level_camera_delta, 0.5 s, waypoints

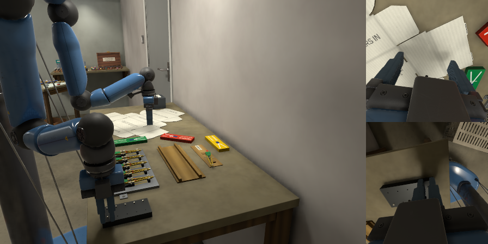R -192 407 515, 0 100 0, -95 0 -32, 11. L -174 383 1216, 0 100 0, 13 0 -99, 94. Base. Camera 441, 0 31 95, 100 2 0

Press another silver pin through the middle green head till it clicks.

R500501500500500500489 L500500500 B500500500
